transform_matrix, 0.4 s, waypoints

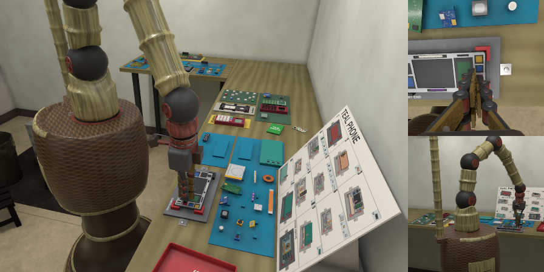R 171 -467 48, 4 4 -100, -67 -74 -6, 0. Camera -65 -991 577, 42 75 -51, 88 -48 2
matrix: 0.739 -0.673 0.041 0.171 -0.674 -0.738 0.043 -0.467 0.001 -0.060 -0.998 0.048; gripper: 0.000

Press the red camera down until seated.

matrix: 0.739 -0.673 0.047 0.171 -0.674 -0.737 0.045 -0.464 0.004 -0.065 -0.998 0.034
